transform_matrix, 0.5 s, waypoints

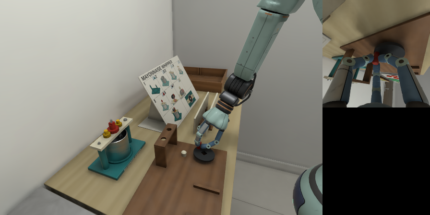R 393 55 53, 30 48 -83, -75 65 10, 11, tips 0 -15 145, 12 7 144, -11 7 144. Base. Camera 170 538 498, 56 -68 -48, -79 -61 -6
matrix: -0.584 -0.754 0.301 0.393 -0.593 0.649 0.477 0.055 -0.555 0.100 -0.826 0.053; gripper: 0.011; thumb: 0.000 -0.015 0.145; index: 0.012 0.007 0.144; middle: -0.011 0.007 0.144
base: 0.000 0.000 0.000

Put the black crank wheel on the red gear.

matrix: -0.375 -0.882 0.284 0.405 -0.736 0.470 0.487 0.063 -0.563 -0.027 -0.826 0.136; gripper: 0.000; thumb: 0.000 -0.002 0.139; index: -0.004 -0.002 0.134; middle: 0.002 -0.002 0.135
